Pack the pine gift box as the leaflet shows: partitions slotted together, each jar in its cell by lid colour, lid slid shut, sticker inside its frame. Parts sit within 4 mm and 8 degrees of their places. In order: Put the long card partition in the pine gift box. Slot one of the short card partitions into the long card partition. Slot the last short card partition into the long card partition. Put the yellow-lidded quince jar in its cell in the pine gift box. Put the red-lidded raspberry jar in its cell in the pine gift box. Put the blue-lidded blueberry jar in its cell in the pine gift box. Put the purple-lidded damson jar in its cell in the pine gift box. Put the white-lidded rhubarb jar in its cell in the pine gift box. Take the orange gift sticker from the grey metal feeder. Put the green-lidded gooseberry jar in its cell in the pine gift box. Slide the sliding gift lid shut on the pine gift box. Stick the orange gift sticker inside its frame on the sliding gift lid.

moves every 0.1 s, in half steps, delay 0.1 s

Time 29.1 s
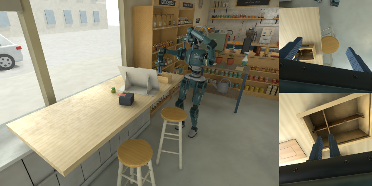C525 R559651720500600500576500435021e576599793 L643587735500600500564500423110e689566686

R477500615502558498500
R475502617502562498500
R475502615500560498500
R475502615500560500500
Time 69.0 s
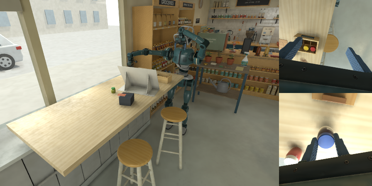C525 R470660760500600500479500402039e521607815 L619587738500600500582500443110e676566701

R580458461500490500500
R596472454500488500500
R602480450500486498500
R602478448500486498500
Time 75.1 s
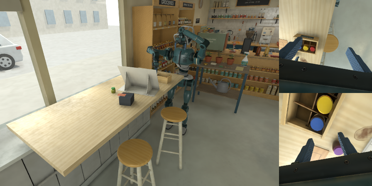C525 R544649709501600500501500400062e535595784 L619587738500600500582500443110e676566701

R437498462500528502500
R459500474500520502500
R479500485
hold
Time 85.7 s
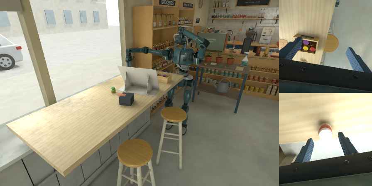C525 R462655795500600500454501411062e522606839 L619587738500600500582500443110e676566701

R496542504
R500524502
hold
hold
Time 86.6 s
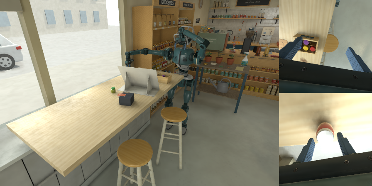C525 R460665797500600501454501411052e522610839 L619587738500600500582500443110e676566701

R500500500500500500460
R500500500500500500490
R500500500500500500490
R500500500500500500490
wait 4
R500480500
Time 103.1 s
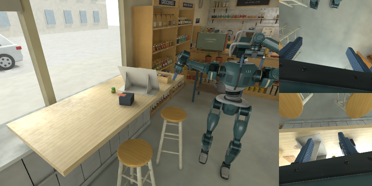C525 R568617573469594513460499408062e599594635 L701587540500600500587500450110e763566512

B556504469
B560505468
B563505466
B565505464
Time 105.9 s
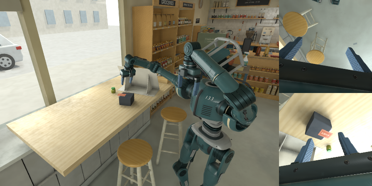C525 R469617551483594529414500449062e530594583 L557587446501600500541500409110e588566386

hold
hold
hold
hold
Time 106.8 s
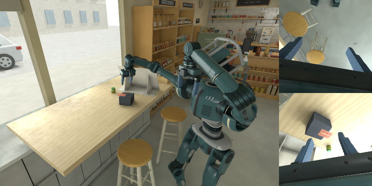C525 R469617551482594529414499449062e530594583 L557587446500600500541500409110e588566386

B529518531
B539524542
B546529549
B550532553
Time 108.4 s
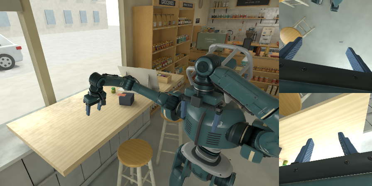C525 R429617446474594522433499426062e476594494 L545587373500600500567500425110e594566325

B546514441
B551515434
B555516428
B557516426
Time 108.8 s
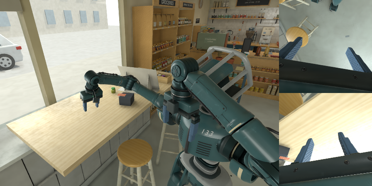C525 R423617458479594527420499439062e478594496 L523587364500600500552500414110e565566309

B557516426
B556516426
B553515430
B548513437
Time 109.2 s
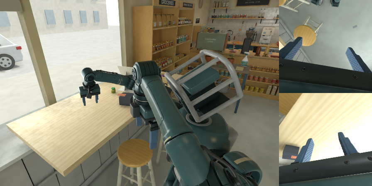C525 R419617473486594531409499459062e482594498 L495587359501600500531500405110e524566297

B541512445
B534510454
B526508466
B517506478
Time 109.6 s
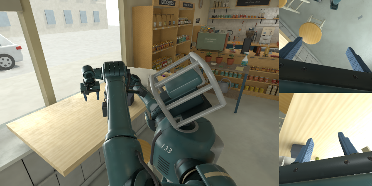C525 R418617485491594533403500474062e485594500 L475587360501600500515500401110e492566294

B507503490
hold
hold
hold
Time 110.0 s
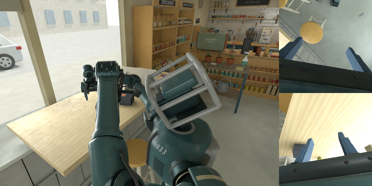C525 R419617487492594533403499477062e486594500 L473587361501600500513500401110e484566294

hold
R492508510502488496468
R485514521506476492500
R479522535511464486500
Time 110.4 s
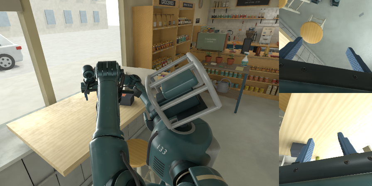C525 R417618489491594534404502471055e486594500 L473587361501600500513500401110e484566294

R472530545515452483500
R470536555519442477500
R471538563521438473500
R475538563521440471500e498504500
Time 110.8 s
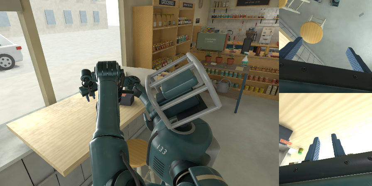C525 R411625499492591541424521439030e485596500 L472587361501600500513500401110e484566294

R481538563521440467500
R487534566521442463500
R493534566522446461500
R497534566522446459500
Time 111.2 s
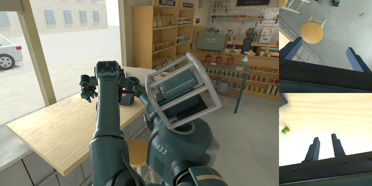C525 R408633513495585552465547419030e484598500 L472587361501600500513500401110e484566294

R503534566520446455500
R507530564518452453500
R510528560518454451500e496502498
R516526563518454445500e496504498
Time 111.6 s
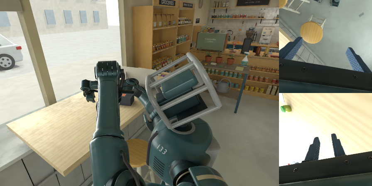C525 R409640528502577563516562423030e483600500 L472587361501600500513500401110e484566294

R521524565516456443500e498514502
R526524563514458441500e498520504
R528520559512462440500e496520504
R530516555510466440500e500520504
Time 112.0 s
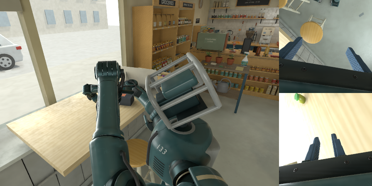C525 R413645542511566574564552444030e482602500 L472587361501600500513500401110e484566294

R530514549508470442500e500520504
R534512549506472438500e496516502
R538510552505474432500e498520502
R538508548503476432500
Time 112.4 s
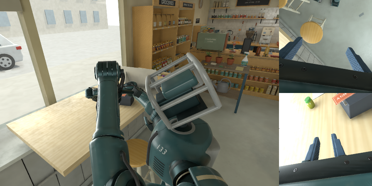C525 R420648553523553581592517464030e482607501 L472587361501600500513500401110e484566294

R538506544501480436500
R542502544501482432500e502514502
R544500544499482428500e504518504
R544498540495486428500e504518504
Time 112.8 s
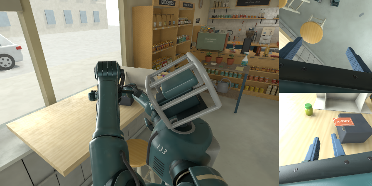C525 R429649563534537586592467477030e482610501 L472587361501600500513500401110e484566294

R543496536495490432500e502518504
R539494532495494436500e502518502
R535494527494496442500
R529494521494498454500
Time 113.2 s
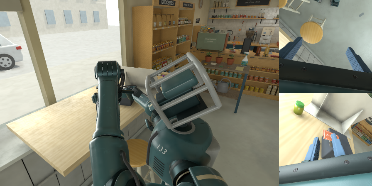C525 R438648571544520587565426485030e483614502 L472587361501600500513500401110e484566294

R521496515495498468500
R510498506499500484500
R502498502500500494500
hold
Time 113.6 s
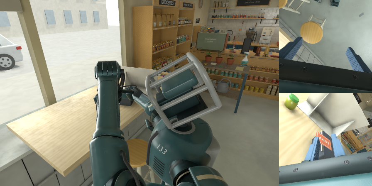C525 R442647574547513587548413487030e483615502 L473587361501600500513500401110e484566294

R500500500
R500504500
R498520502
R496534506
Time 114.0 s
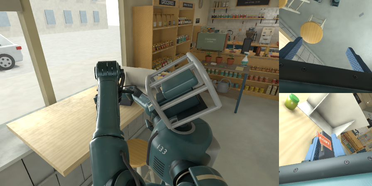C525 R442648574547513587548413487030e483615502 L473587361501600500513500401110e484566294

R501536516
R509528524
R515518531
R517508531498500502500
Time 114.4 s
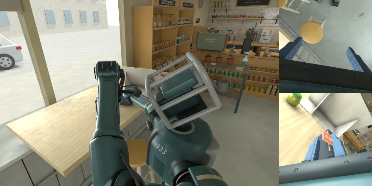C525 R443654578547513587548413487030e480619500 L472587361501600500513500401110e484566294

R517504531
R515504529
R509504516
R502502504
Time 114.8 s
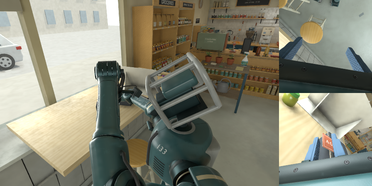C525 R446655584547514587549414487030e480621500 L472587361501600500513500401110e484566294

hold
hold
R502500500
R504502502
R506502502502500498500
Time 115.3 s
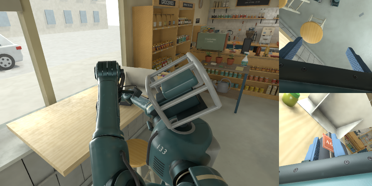C525 R446656585547514587549414487030e480621500 L472587361501600500513500401110e484566294

R506500502502500498470
R504498500
R502494500
R502492500
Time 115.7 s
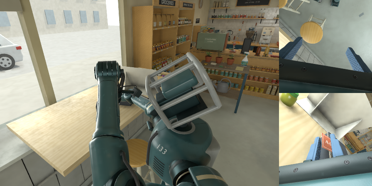C525 R447656585547513587548413487020e481621501 L472587361501600500513500401110e484566294

R506492498500500500500
hold
hold
hold
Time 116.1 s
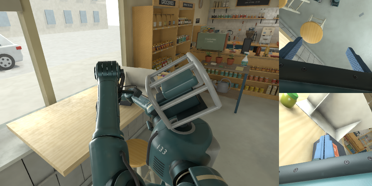C525 R447654585546512588548413487000e482620502 L473587361501600500513500401110e484566294

hold
hold
R502494502 L497500482500496502460e515496481
R502484502 L490500458500490504460e534490459
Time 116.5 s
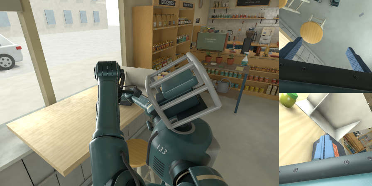C525 R447654585546512588548413487000e483620502 L472587361501600500513500401110e484566294

R500470502498500502500 L485498427500484506460e554486440
R494462502 L480498405498480508461e573486429
R490448502 L476498391498476510500e585488427
R482440499 L475498385498474510500e581498433
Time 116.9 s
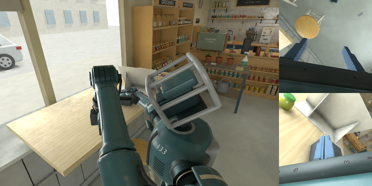C525 R447649585546514587549414488000e484618503 L469587346496600499524500403083e495563282

R455446482498490506500 L475498383496472510500e558516440
R419456461498480510500 L473498381496472510500e540530446
R392480440495472516500 L473500381496472510500e536532451
R377504425493466520500 L473500379494472508500e542524460
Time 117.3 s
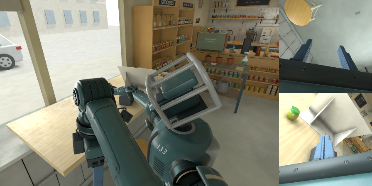C525 R437637581540517590553415493000e483613502 L464586321489599495543501410062e509566269

R375514415491466520500 L473498381492474508500e543514470
R379514411491466520500 L475498383492474510500e541512476
R384512401491464520500 L475498381494472510500e535512479
R388510394489464520500 L473498381494472508500e525514483
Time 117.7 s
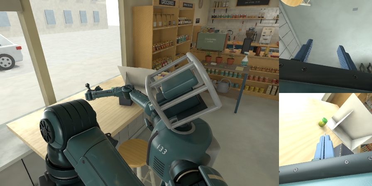C525 R411639563512527596564424513000e477611498 L458586294485598488560500420062e519571261

R394506388487466520500 L473496381492472508500e515514487
R404506384487468518500e477502481 L473498381490474508500e506512490
R411506376485466517500 L475498381490472508500e502510492
R417504371485466517500 L475496379490472508500e492512494
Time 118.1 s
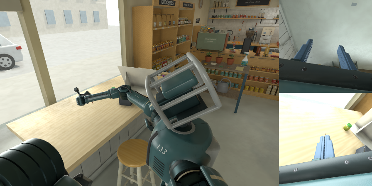C525 R388641538483535592568436536000e471610493 L453586267482596480575500434062e523574258

R425500369485468517500 L475496381490472506500
R431500365483468515500 L475498383490474506500
R441498360483468513500 L474498387490474506500
R450496354481468513500 L478498397490476506500
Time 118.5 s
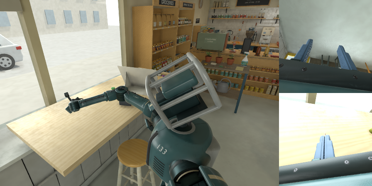C525 R371641508456541580563450560000e466609488 L448585241483594470587500451062e520576257

R458496352481468513500e479494475 L481498419490482504500
R466494353482468511500e481490475 L486496445492488502500
R476492351482468511500e479492473 L491496474496492502500
R484492345480468509500 L496498492
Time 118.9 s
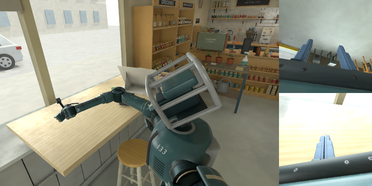C525 R362640476435546561550465579000e461608483 L445585223486592463593500464062e514575259

R496492348480468507500
R504490348480468507500
R514490350480468505500
R522490351480468505500e483494471
